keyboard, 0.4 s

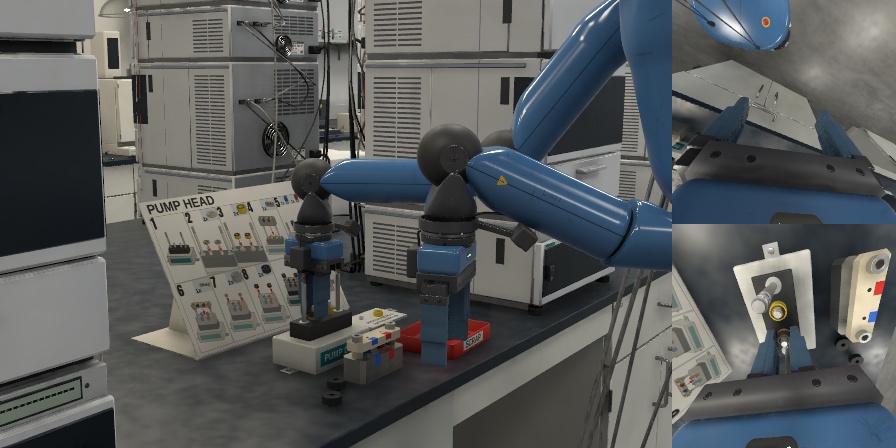R -39 411 1467, 0 100 0, 78 0 -63, 19. L 130 324 1009, 0 100 0, -36 0 -93, 94. Base. Camera 506, 0 18 98, 100 0 0

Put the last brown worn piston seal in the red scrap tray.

R> r21 x19
